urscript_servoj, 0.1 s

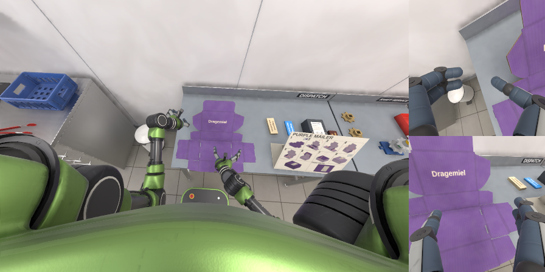R joints -44 -37 119 -37 -22 142, 391 -106 177, 86 -24 -45, -18 -97 17, 126, tips 0 -75 145, 12 74 147, -12 73 147. L joints 4 -5 116 34 -87 44, 577 193 233, 77 1 -63, -34 -84 -42, 45, tips 0 32 129, 12 -30 130, -12 -31 131. Torso joints 759. Base. Camera 107 14 943, 44 2 -90, 7 -100 0
servoj([-0.7707, -0.6512, 2.0695, -0.6424, -0.3902, 2.4733]) # right
rq_move(0) # right
set_thumb([0.000, -0.075, 0.145]) # right
set_index([0.012, 0.074, 0.147]) # right
set_middle([-0.012, 0.073, 0.147]) # right
servoj([0.0713, -0.0869, 2.0166, 0.5960, -1.5119, 0.7614]) # left
rq_move(163) # left
set_thumb([0.000, 0.032, 0.129]) # left
set_index([0.012, -0.030, 0.130]) # left
set_middle([-0.012, -0.031, 0.131]) # left
set_torso([0.759])
set_base([0.000, 0.000, 0.0000])

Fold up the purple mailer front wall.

servoj([-0.7707, -0.6555, 2.0716, -0.6459, -0.3871, 2.4763]) # right
set_thumb([0.000, -0.075, 0.146]) # right
set_middle([-0.012, 0.074, 0.147]) # right
servoj([0.0686, -0.0904, 2.0218, 0.5939, -1.5107, 0.7634]) # left
set_middle([-0.012, -0.031, 0.130]) # left
set_base([-0.039, -0.027, -0.0013])
